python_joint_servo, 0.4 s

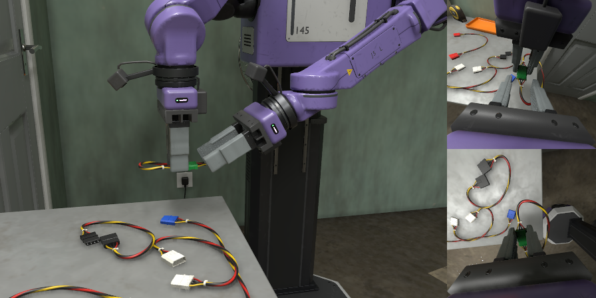R joints 127 -17 -37 110 -134 54 10, 446 -390 894, 0 0 -100, -100 -6 0, 23. L joints 90 -20 56 61 14 -11 94, 442 -336 896, 4 -86 -50, -100 -5 0, 40. Torso joints 758. Camera 1122 -460 1115, -94 20 -28, 21 98 1
right.servo_j([2.218, -0.304, -0.647, 1.921, -2.343, 0.935, 0.167])
right.gripper.move(0.023)
left.servo_j([1.574, -0.349, 0.973, 1.063, 0.253, -0.194, 1.641])
left.gripper.move(0.040)
torso.move(0.758)

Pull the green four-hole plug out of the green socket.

right.servo_j([2.219, -0.306, -0.647, 1.922, -2.344, 0.937, 0.167])
right.gripper.move(0.000)
left.servo_j([1.501, -0.412, 0.986, 0.936, 0.082, -0.233, 1.794])
